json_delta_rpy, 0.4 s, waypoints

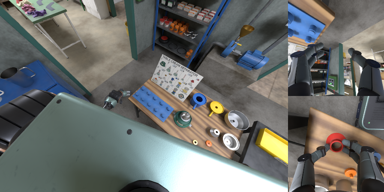R 187 -539 27, 0 2 -100, -8 100 2, 30, tips 0 -24 145, 12 23 146, -12 23 146. L 448 345 137, 58 16 -80, -26 97 0, 63, tips 0 41 146, 12 -39 147, -12 -39 147. Base. Camera 110 22 904, 42 17 -89, 37 -93 0

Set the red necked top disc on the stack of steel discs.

{"right": {"position": {"x": -0.3, "y": 0.1, "z": 8.2}, "grip": 0.09, "thumb": {"thumb_x": 0.0, "thumb_y": 8.7, "thumb_z": -2.4}, "index": {"index_x": 0.0, "index_y": -7.2, "index_z": -1.3}, "middle": {"middle_x": 0.0, "middle_y": -7.7, "middle_z": -1.4}}, "left": {"position": {"x": -0.1, "y": -0.2, "z": 0.1}, "rotation": {"roll": -0.1, "pitch": 0.0, "yaw": 0.0}, "thumb": {"thumb_x": 0.0, "thumb_y": 0.2, "thumb_z": 0.0}, "index": {"index_x": 0.0, "index_y": -0.3, "index_z": 0.0}, "middle": {"middle_x": 0.0, "middle_y": -0.3, "middle_z": 0.0}}, "base": {"forward": 0.0, "left": 0.1, "turn_left": 0.0}}
